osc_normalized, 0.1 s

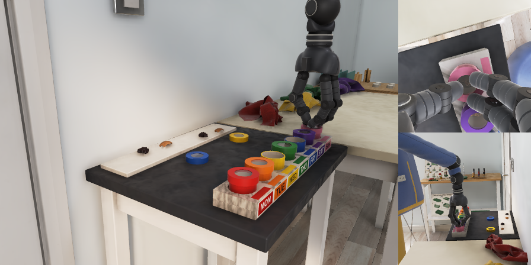R 650 -148 77, 0 0 -100, -100 -5 0, 5, tips 0 -13 174, 15 15 177, -15 14 177. Camera 122 525 274, 81 -51 -28, -53 -85 1

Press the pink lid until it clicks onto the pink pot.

[0.005, 0.004, 0.034, 0.000, 0.000, 0.000, 0.74, 0.000, -0.059, 0.007, 0.000, 0.053, 0.003, 0.000, 0.056, 0.006]
